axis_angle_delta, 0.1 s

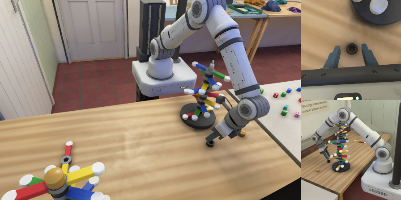R 583 42 943, -34 -15 -93, -40 92 0, 47. Base. Camera 983 -379 1522, -73 26 -63, 30 95 5

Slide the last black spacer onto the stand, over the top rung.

position: 0.0 0.0 -0.6
